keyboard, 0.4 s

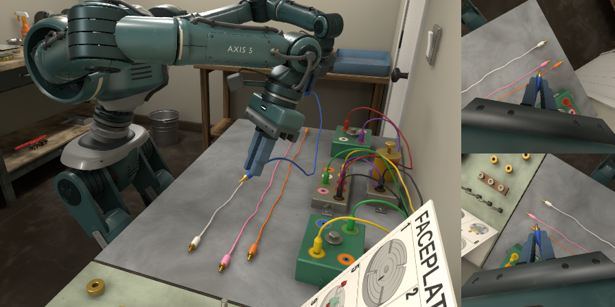R 40 301 567, -33 93 -14, -40 -1 92, 12. L 224 303 1062, -16 93 33, 90 -1 44, 11. Base. Camera 484, 0 44 90, 100 0 0

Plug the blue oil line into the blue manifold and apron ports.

R> d54 r45 w4 i2 e16 l10 x12 L> d17 r44 s86 k9 q15 l6 x11
